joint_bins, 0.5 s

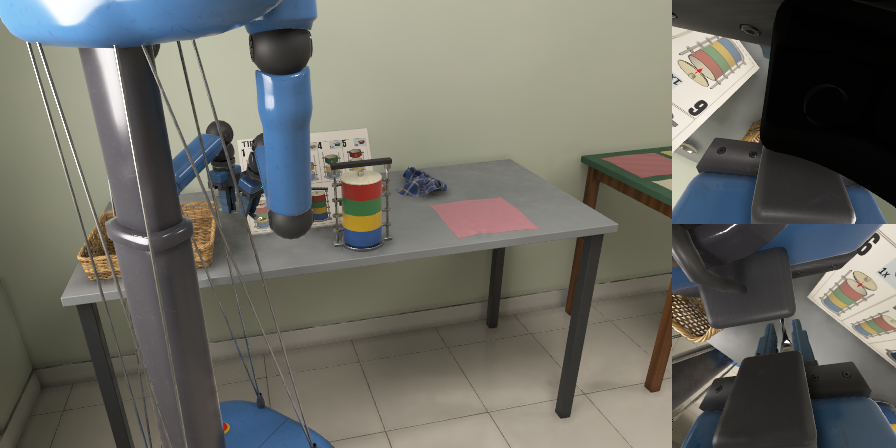R joints -50 1 109 17 -91 -40, 306 151 116, -2 43 -90, 100 4 0, 24. L joints 1 -19 131 0 -112 -89, 302 222 111, -1 1 -100, -100 -4 1, 10. Torso joints 742. Base. Camera -709 -886 715, 74 53 -42, 57 -82 -4

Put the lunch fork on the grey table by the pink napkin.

129 128 126 130 130 127 65 128 128 128 128 128 128 1 128 128 128 128
